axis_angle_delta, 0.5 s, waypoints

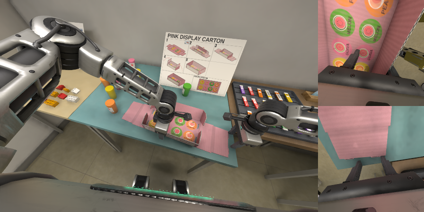R 323 -305 12, 0 -1 -100, 99 -13 0, 55. L 334 7 14, 1 0 -100, -97 23 -1, 65. Base. Head 6 52. Camera 112 8 481, 61 6 -79, 10 -99 0

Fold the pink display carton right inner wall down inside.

right position: 0.2 0.9 0.4; rotation: -0.07 -1.00 -0.04 9.7; gripper: 5.5
left position: 0.0 0.1 -1.0; rotation: 0.18 0.98 -0.02 1.7; gripper: 6.6
base: 0.0 0.0 0.0
